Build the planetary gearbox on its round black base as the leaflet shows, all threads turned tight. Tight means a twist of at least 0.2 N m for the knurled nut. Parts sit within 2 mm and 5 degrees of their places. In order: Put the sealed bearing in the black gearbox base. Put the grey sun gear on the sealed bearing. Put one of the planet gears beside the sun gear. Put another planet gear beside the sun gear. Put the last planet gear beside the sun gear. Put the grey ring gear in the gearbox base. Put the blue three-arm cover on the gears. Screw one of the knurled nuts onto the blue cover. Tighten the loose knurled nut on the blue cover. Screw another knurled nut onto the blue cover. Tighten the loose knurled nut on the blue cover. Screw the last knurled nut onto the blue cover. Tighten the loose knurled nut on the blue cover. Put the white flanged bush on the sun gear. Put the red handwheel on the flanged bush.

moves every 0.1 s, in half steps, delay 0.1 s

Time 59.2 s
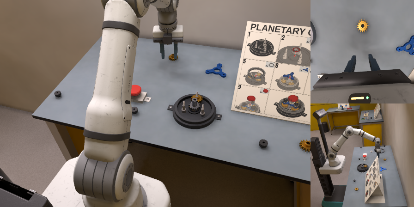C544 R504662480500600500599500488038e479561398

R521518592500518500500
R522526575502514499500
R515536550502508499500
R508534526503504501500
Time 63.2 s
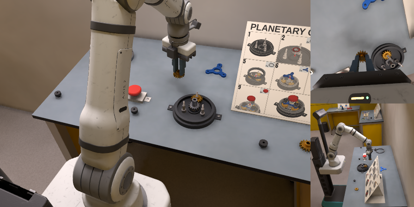C544 R511656443500600501571501430018e478546375

R506480402498524501500
R504484403498524501500
R503492411498522501500
R503508433498516501500
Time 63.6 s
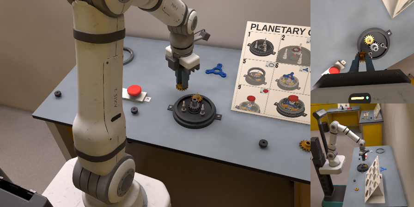C544 R512652422500600500557500418018e474539359

R504522456499510498500
R503524479
R500518493
R500510500
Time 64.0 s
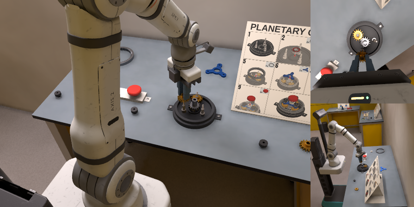C544 R512656414500600500552500415018e473538354

hold
hold
hold
R500500500
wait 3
R500508500
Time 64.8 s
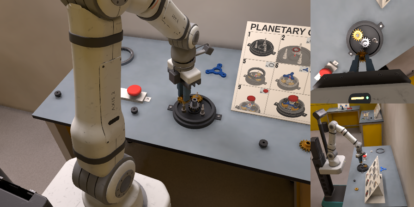C544 R512657414500600500552500415018e473538355

R500516500
R501520502
R501520502500498500500
R500520500
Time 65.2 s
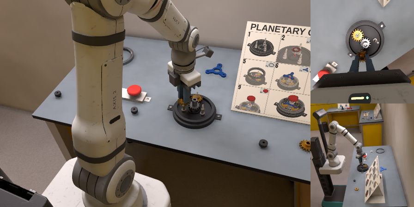C544 R512660414500600500552500415018e475539357

R499518498
R499516498
R500516500
R500516500
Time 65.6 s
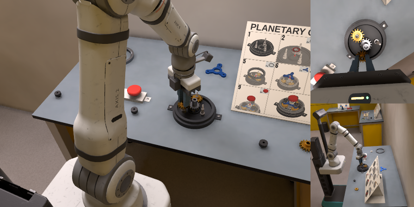C544 R512665414500600500553500415018e476540359

R500516500
R500512500
R500508500
hold
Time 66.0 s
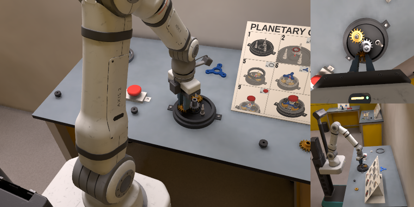C544 R512668414500600500553500415018e478541362

hold
R500502500500500500510
R500502500500500500507
hold
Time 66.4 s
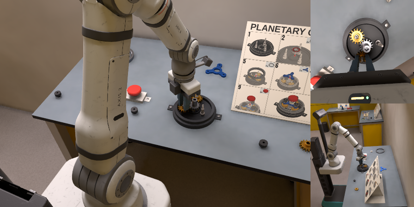C544 R512669414500600500553500415018e478541362

hold
R499496498
R500482500
R500466500500500500513
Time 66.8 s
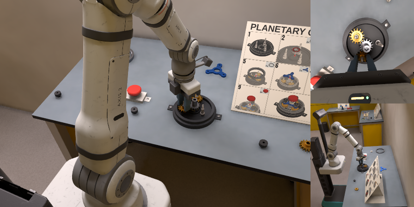C544 R512668414500600500553500415025e478541362

R504450495500502500500
R514442485500504500500
R543460466500506500500
R572486449500510500500
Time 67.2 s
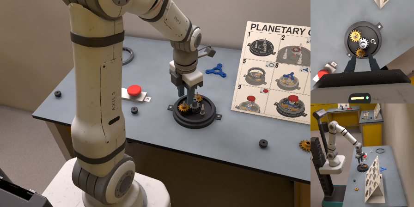C544 R515657412500600500551500414038e474538355

R590502447498512501500
R596508452500510500500
R598510456500510500500
R601510456499510498500
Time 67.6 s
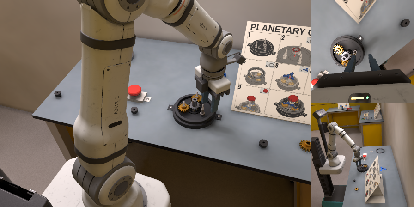C544 R534658401499600501544501410038e480539353

R600510459499510498500
R601510461499512498500
R601508461499512498500
R601508461499510498500
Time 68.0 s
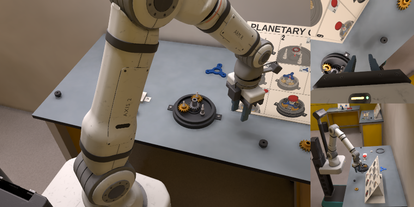C544 R556660391499600500536501407038e492542354

R601510461499510498500
R601510461499510498500
R601510461499510498500
R599510460500510500500
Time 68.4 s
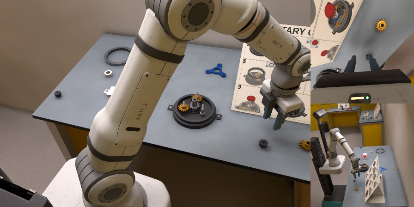C544 R578661383500600500529500404038e505548354

R597516461500512500500
R590522466499510498500
R567530474499506498500
R542536484501504497500
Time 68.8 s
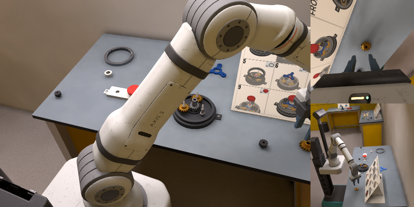C544 R598665374499600500522500402038e520557353

R519532492
R506522498
hold
R498502501
